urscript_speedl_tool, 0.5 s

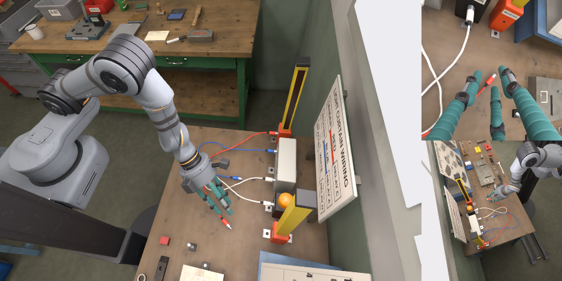R -46 710 198, 41 80 -45, 52 -61 -60, 38. Base. Camera 794, -11 83 54, 99 13 0

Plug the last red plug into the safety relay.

speedl(in_tool([-0.036, -0.031, 0.055, 0.00, -0.02, 0.03]), a=5)
rq_move(178)
set_base([0.000, 0.000, 0.000])
